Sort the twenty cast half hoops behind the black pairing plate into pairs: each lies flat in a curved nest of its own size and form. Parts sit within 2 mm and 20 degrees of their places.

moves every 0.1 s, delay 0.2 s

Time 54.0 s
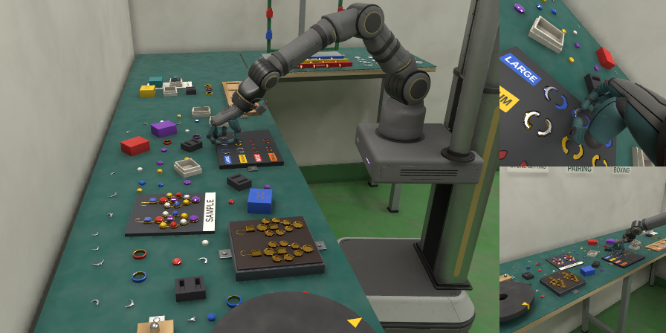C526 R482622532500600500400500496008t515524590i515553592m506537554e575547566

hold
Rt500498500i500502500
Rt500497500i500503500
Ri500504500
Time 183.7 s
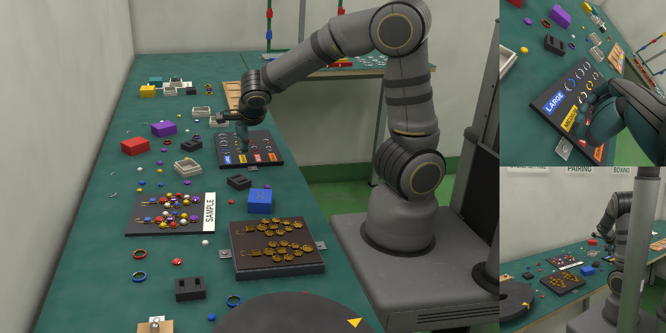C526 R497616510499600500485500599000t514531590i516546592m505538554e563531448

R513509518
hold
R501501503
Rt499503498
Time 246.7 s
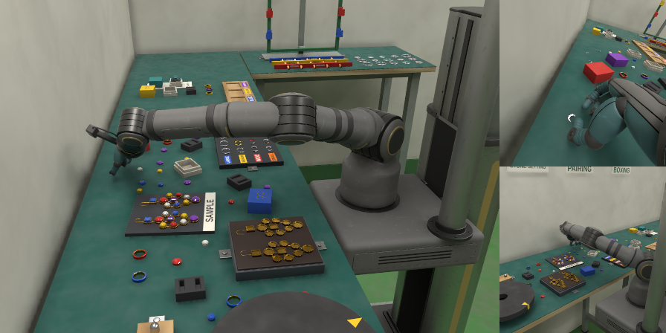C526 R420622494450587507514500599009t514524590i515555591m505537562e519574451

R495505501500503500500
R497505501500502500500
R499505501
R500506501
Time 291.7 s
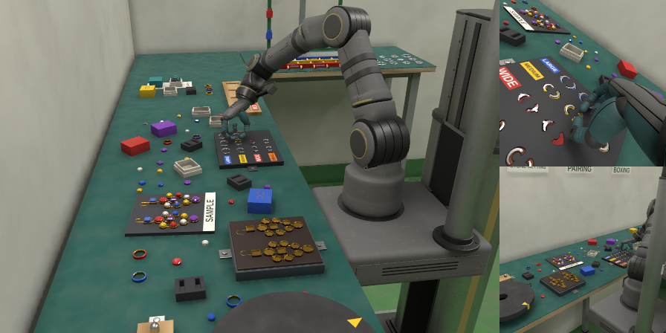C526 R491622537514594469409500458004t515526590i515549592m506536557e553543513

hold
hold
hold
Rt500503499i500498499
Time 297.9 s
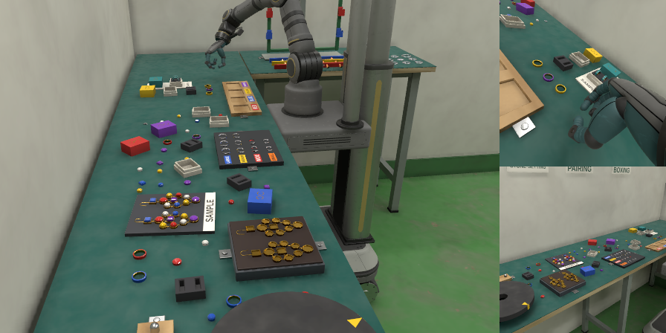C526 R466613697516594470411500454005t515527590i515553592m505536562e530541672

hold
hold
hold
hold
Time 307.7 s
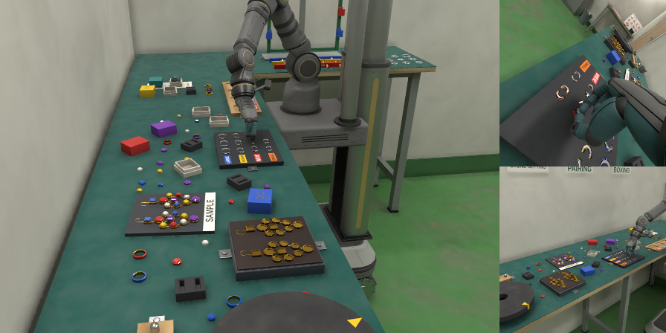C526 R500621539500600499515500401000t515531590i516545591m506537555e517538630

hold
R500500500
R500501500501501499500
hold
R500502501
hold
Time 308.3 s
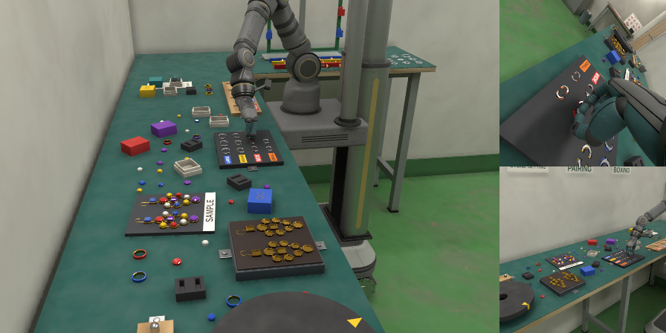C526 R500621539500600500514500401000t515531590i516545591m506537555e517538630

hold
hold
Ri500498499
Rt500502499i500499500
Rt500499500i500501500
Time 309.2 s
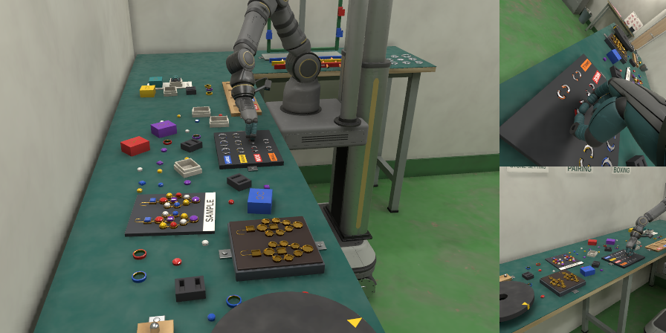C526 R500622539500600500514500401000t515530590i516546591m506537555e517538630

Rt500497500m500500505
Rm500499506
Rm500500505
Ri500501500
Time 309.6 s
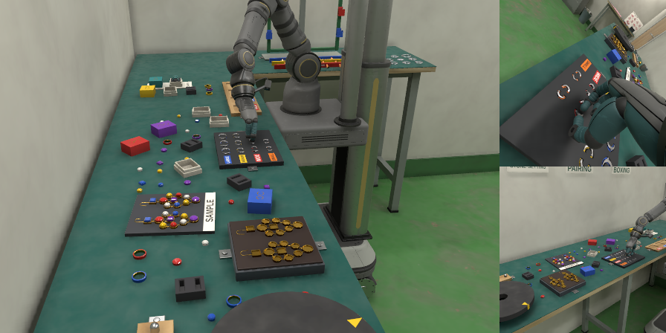C526 R500622539500600500514500401005t515527590i515551591m506537558e517538630

hold
hold
Rm500500501
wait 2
R499496501t500496500i500504500
R499492501t499491501i499509500
R498485501t498486501i498514500
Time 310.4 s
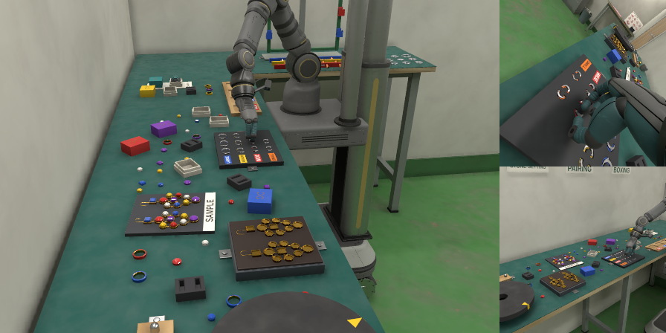C526 R500622539500600500514500401006t515526590i515553591m506537562e517538630

R496479501t498485503i498517504
R491475501t499485508i499518510
R487474502t500485512i500513512
R483478503t500488510
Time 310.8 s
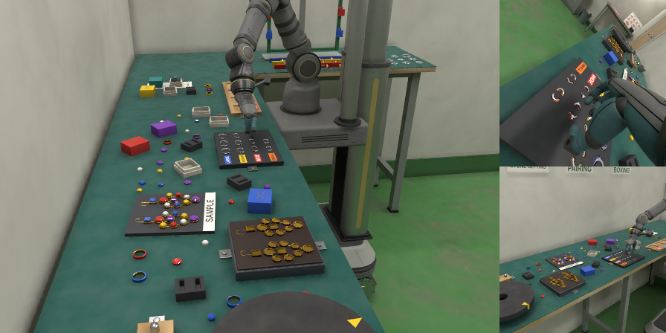C526 R499617539500600500514500401028t513512592i513568594m506537562e518537630

R480483504i500503504
R479486504i500502501
R478487504
R479482503499500500500
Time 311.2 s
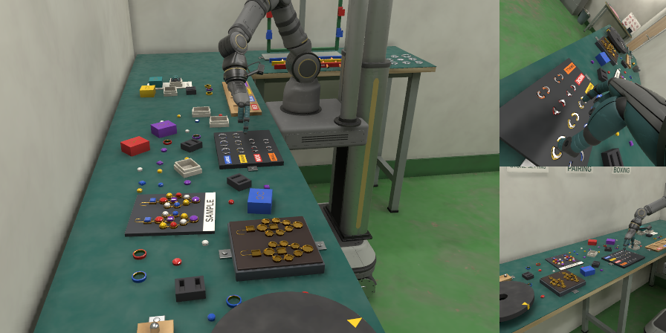C526 R494610540500600500514500401047t513498604i513580604m506537562e519537632

R479477503
R480472503
R482471503
R486475503
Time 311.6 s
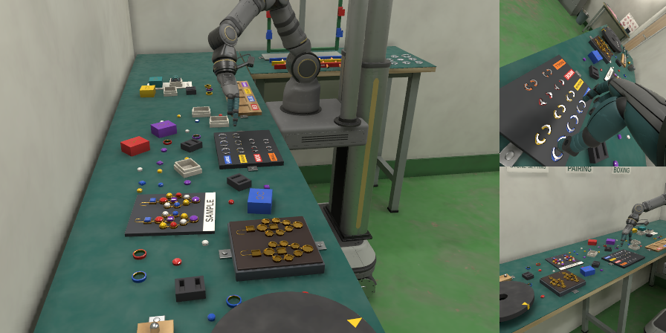C526 R487604540500600500514500401048t513498604i513581604m506537562e518537632

R490481502
R494489502
hold
R498498501
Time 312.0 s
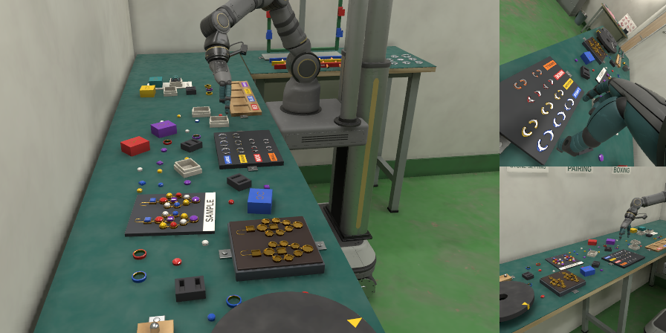C526 R483597541500600500514500401048t513498604i513581604m506537562e517537632

R499499501
hold
hold
hold
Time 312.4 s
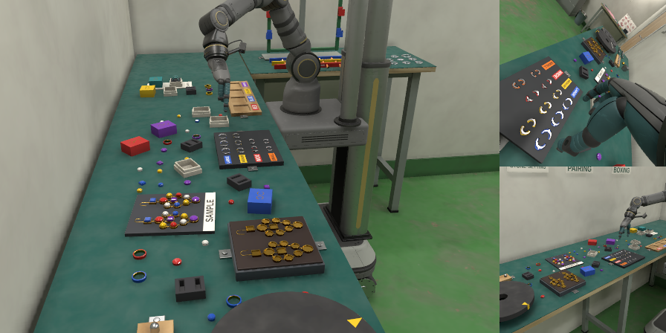C526 R482596541500600500514500401048t513498604i513581604m506537562e517537632

hold
hold
hold
hold
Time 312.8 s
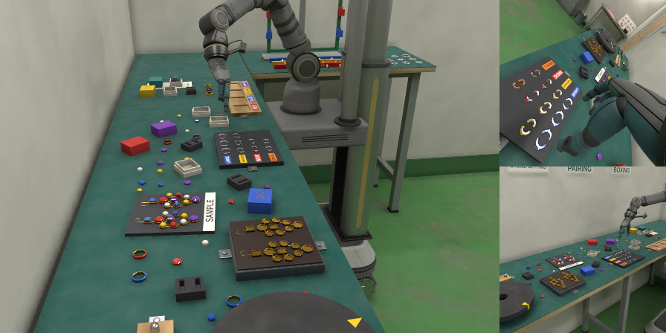C526 R482596541500600500514500401048t513498604i513581604m506537562e517537632

hold
hold
hold
hold
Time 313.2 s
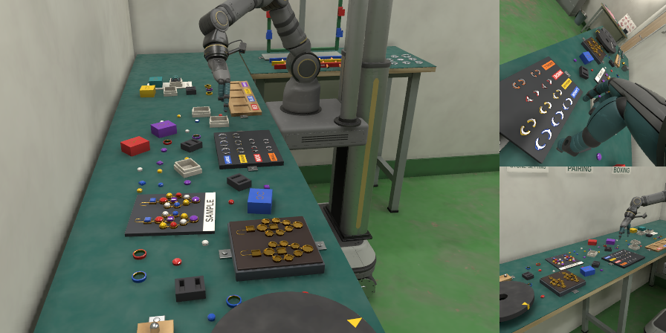C526 R482596541500600500514500401048t513498604i513581604m506537562e517537632

done
